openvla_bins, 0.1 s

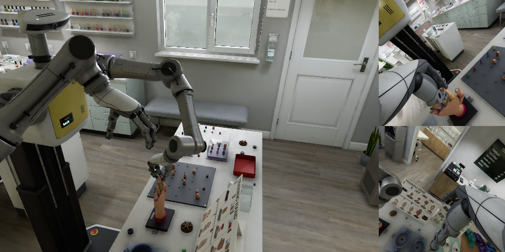R -159 30 714, -1 87 49, 97 13 -20, 104, tips 9 -10 133, 25 112 135, 7 113 135, -11 113 131. L -119 216 1119, -1 86 50, 88 24 -40, 7, tips 16 -37 134, 25 -58 135, 7 -62 135, -11 -46 60. Base. Camera 951, 1 -87 -49

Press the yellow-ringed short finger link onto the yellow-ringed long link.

128 128 128 128 128 128 255 128 128 128 128 128 128 128 128 128 128 128 128 128 128 128 128 128 128 0 128 135 130 128 125 129 129 124 130 128 128 128 128 128 128
